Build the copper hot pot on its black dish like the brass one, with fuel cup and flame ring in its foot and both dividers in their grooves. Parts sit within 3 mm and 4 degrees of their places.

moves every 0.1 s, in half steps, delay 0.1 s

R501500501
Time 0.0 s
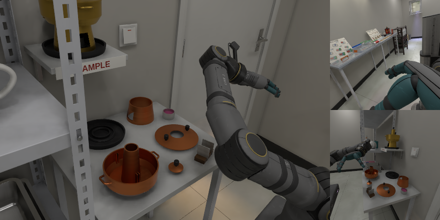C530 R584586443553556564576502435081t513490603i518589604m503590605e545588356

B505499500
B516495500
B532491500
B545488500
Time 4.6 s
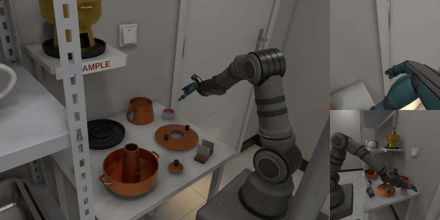C530 R525634511429569514518499598081t513490603i518589604m503590605e567560415

R482528478498486493500
hold
hold
hold
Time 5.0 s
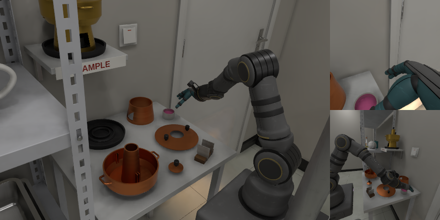C530 R523638508430571509512500599081t513490603i518589604m503590605e565561416

R487518499t500501500i500499500m500499500
R474536496t500505501i500495501m500495500
R463554493499498501500t500504501i500494501
R460558494t500505501m500495500
R464554498t500506501i500497501m500499500
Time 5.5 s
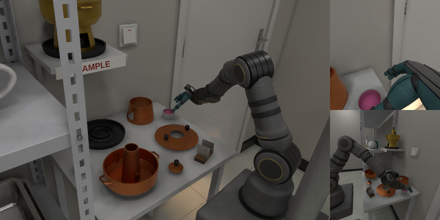C530 R519644508430571508511500599078t513494604i518583605m503585605e560564418

R473544500t500511501i500494501m500498500
R485528502t500502500i500499500m500499500
Rt500497499i500502499
Rm500499500
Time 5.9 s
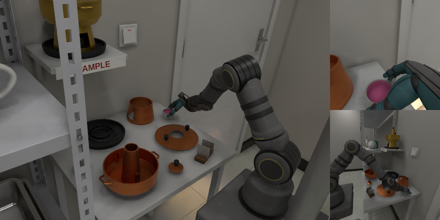C530 R514651507429570508511500599069t513500605i518580606m503583605e556568420

Rt500497500
hold
Rt500504500i500496500m500497500
Ri500494500m500495500
Rt500504500i500494500m500495500
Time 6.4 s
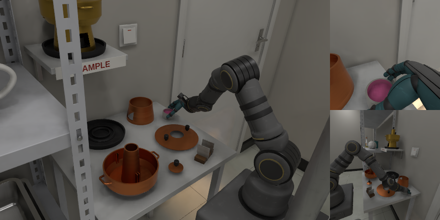C530 R514651507429570508511500599068t513499605i518579605m504580605e556568420

Rt500504500i500494500m500495500
Rt500505500i500494500m500495500
Ri500494500m500495500
Rt500504500i500494500m500495500
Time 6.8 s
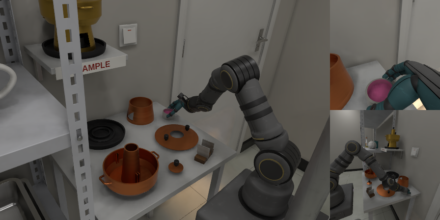C530 R514651507429570508511500599056t513504605i518572605m504574605e556568420

Rt500504500i500495500m500495500
Rt499500500i500500501m500495500
Ri500501500m500495500
Rt500503500i500497500m500499500
Rt501510500i500494500m500499500
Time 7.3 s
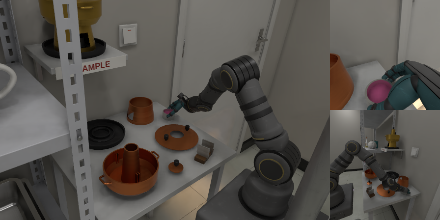C530 R514651507429570508511500599052t513505605i518569606m504570605e556568420

Rt501516499i500491499m500498499
Ri500491499m500496499
R500496500t501515499i500490499m500495499
R499480499m500494499
R496460496i499490499
R481436485500496500500
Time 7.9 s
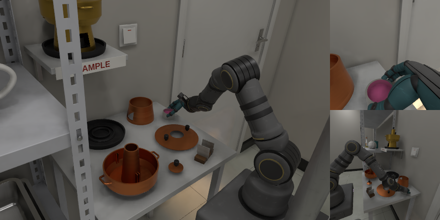C530 R514650507430571508511500599050t513507604i518569605m504569605e557566419

R467420473500492500500
R455406457500490500500
R447402445500488500500
R430418437500488500500
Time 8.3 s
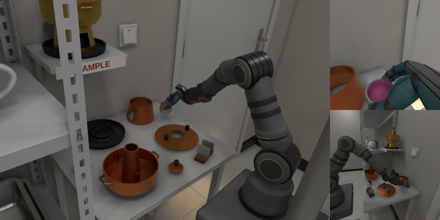C530 R508636502429571505507501600050t513507605i517569605m503569605e566560412

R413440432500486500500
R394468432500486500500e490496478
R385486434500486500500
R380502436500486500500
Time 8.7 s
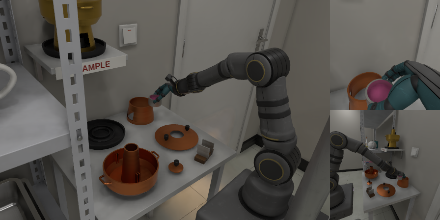C530 R493627490429571499499500600050t513507605i517569605m503569605e566558408

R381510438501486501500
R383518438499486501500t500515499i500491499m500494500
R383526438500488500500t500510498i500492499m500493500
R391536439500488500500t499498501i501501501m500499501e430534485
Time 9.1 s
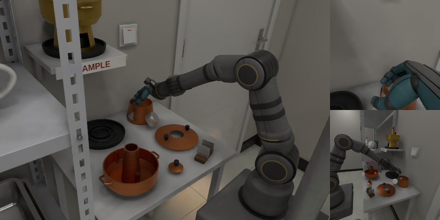C530 R473629479429571494491500600027t514521604i517559604m504564605e558561408

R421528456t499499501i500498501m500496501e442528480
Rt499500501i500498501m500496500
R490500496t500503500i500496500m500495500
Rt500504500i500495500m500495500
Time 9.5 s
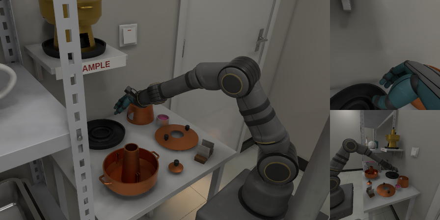C530 R460633472430571491487500599022t513522604i517555605m504558605e551565406

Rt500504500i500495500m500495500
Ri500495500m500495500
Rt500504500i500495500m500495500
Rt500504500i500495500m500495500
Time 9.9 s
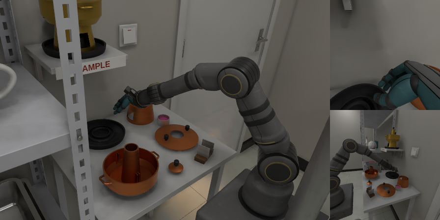C530 R460633472430571491487500599012t513526604i518550605m504552605e551565406

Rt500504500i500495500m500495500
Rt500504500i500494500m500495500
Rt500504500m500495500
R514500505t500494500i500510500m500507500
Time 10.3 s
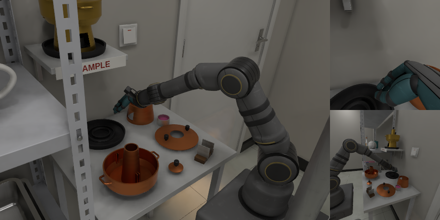C530 R460633472430571491487500599002t513531604i518544606m504546605e551565406

R536500514500502500500t500487500i500516500m500512500
R566494525500506500500t500482500i500520500m500516500
R591484533500510500500t500481500i500520499m500517500
R610470539500512500500t500481500i500519499m500519500
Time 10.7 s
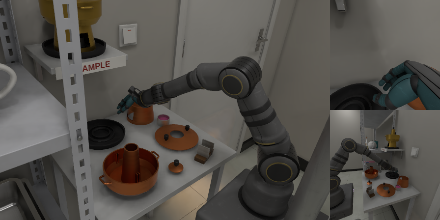C530 R467633475430571492489500599029t513518605i518560606m504559605e554562403

R618460542500514500500t500481500i500519500m500520500
R624458541500516500500i500513500m500515500
R626460543500516500500
R626476543499516499500
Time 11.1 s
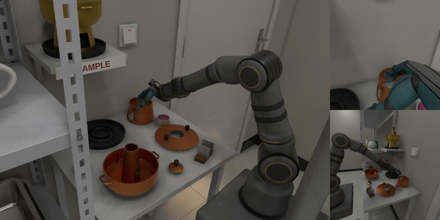C530 R487626482429570498497500600071t513497605i518581606m503581606e568556403

R626498543499516499500
R614532538499514499500
R594564533499514499500
R565580526500512500500e454514515
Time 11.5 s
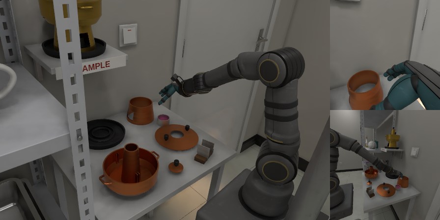C530 R508627489429570504506501600074t513496605i518582606m503583606e574555403

R535582521501510499500
R513560512
R505534507
hold
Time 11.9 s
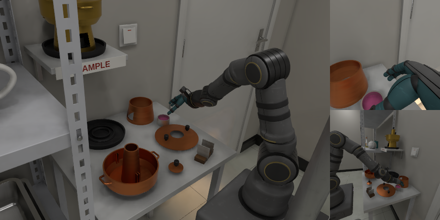C530 R514639492430571508511500599074t513496605i518582605m503583606e564558405

hold
R499500501
hold
R493508502
R487522502500502500500
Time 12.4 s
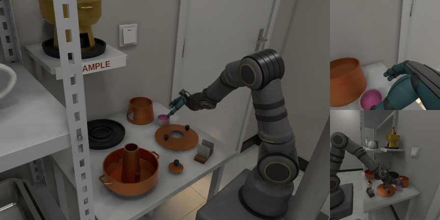C530 R514641492430571508511500599074t513496605i518582605m503583606e564558406

R479538503
R473548503
R475548504
R478540504
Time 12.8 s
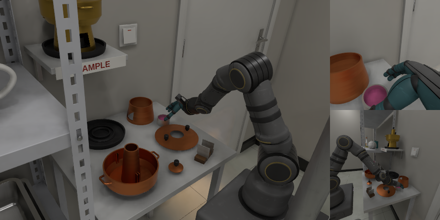C530 R510648493430571509512500599074t513496605i518582605m503583606e556562408

R485528505
R493516502
R497506500
hold
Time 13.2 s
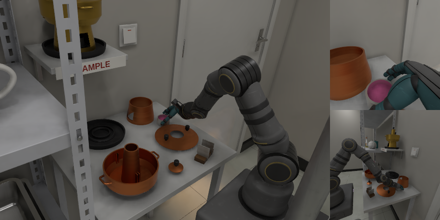C530 R508651493430571509512500599074t513496605i518582605m503583606e552565409

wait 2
Rt500505500i500496500m500496500
hold
Ri500496500m500496500
Rt500504500i500496500m500496500
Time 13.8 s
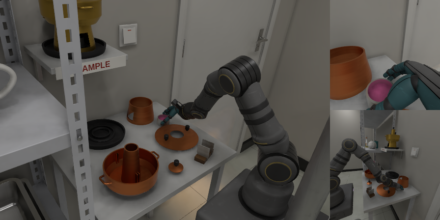C530 R508651493430571509512500599065t513501605i518578606m503579606e552565408

Rt499504500i500496500m500495500
Rt500504500i500496500m500495500
Rt500504500i500496500m500495500
Rt500504500i500496500m500495500
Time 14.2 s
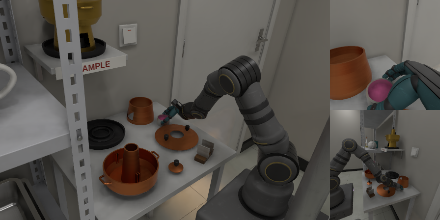C530 R508651493430571509512500599056t513505605i518573606m504573606e552565408

Rt500504500i500496500m500495500
Rt500499500i500496500m500498500
Rt500502500i500499500
Rt500509500i500495500m500497499
Rt501517499i500492500m500495499
Rt501517498i500491499m500494499
R501490501t501517498i500490499m500493499
R501472501i500489499
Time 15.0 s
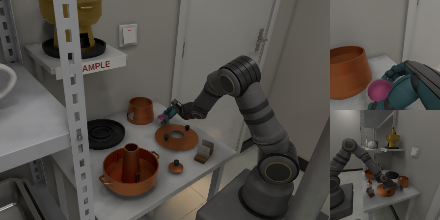C530 R508651493430571509512500599050t513508605i518570606m503571605e552565408

R495452490499496501500
R484436473499490501500t500516498
R465436449500486500500
R445448429500482500500
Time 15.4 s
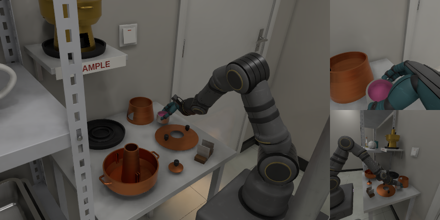C530 R507643490429571506509500600050t513508605i518570605m503570605e561559405

R423464418500480500500
R409476416500478500500e502494467
R397484423500478500500
R389486435500476500500
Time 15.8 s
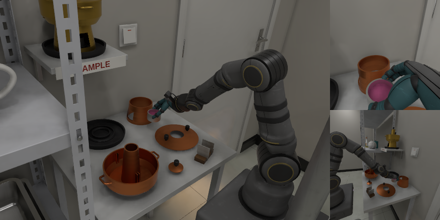C530 R494637476429571498498500600050t513508604i518570605m503570605e563557399

R383486448500476500500
R377488460500476500500
R375492471500478503500
R372500481500478503500
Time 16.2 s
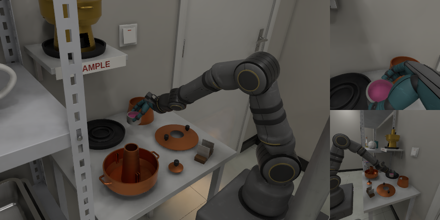C530 R473635467431571489484500599050t513508604i518570605m503570605e557560402

R379512488499480501500
R392528494499482501500
R416538497499486501500
R442546499501488501500t502517498i499490499
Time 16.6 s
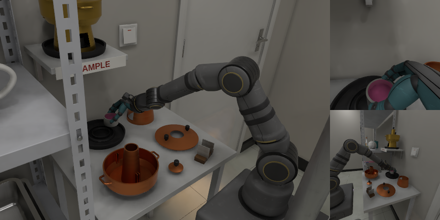C530 R453638464432571480472500596050t513508604i518570605m503570605e549568411

R467538498501492501500
R486524498
hold
R500500503
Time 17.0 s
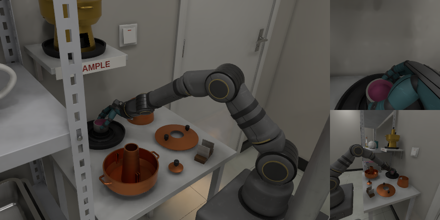C530 R447644463433571478468500595050t513508604i518570605m503570605e544572412

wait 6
R501498501
hold
hold
R501514501501500499500
R501528501503500497500
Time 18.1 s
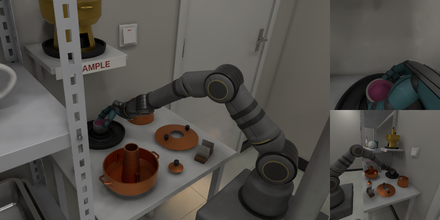C530 R447644464433571478468499595050t513508604i517570605m503570605e544573412

R501532499e472518475
R501524501504500498500e476514479
R501514501e485510484
R501506501t500516498e493504493
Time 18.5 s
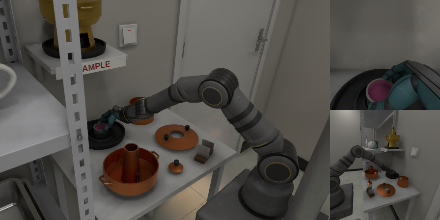C530 R447649464434572479468498595050t513508604i517570605m503570605e540575409

Re497502497
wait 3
Rt500512499i500492499m500495499
Rt500504500i500497500m500498500
Rt500499500i500501500m500501500
Rt500499500i500501500m500502500
Rt500499500i500502500m500502500
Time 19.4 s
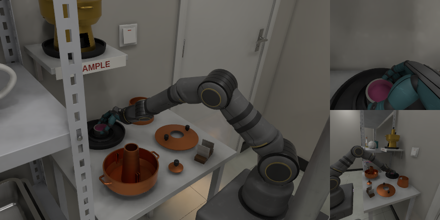C530 R447650464434572479468498595054t513506604i518572605m503572605e540575408

Rt500498500i500502500m500503500
Rt500495500i500506500m500505500
Rt500492500i500508500m500508500
Rt499494500
hold
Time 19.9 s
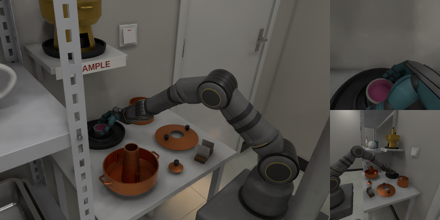C530 R447650464434572479468498595068t513499604i518580605m503580605e540575408

R501496501
R510482504
R519464506
R526448510
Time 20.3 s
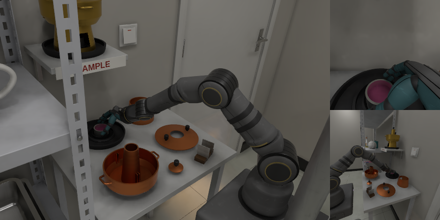C530 R448647464434572479468498595070t513498604i518580605m503581605e542573409

R529442510
R522458509
R513476504
hold
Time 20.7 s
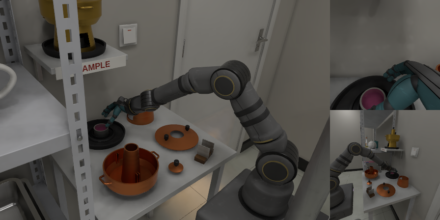C530 R452640465434572480468497595070t513498604i518580605m503581605e549569412

hold
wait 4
R500502500
hold
hold
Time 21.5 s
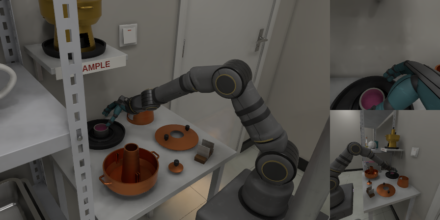C530 R452640465434572479468498595070t513498604i518580605m503581605e549569412

hold
hold
Rt500499500i499502500m500495499
Rt500497500i498504500m500477493
Rt500494499i496507499m501461475
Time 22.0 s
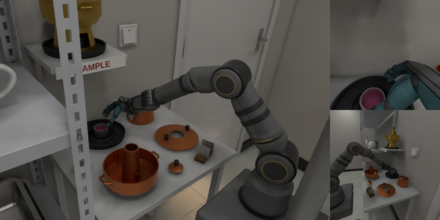C530 R452640465434572479468498595068t513497604i517583605m503572604e549569412

Rt500493499i496506498m502464462
hold
hold
Rm500498494
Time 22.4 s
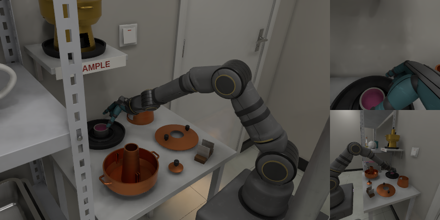C530 R452640465434572479468498595059t512490603i513586605m505537567e549569412

Rm500500496
R501496499t500502501i500497501
R505486486499504499500t500508501i500492500m500500498
R509474466500510497500t500511501i500489500
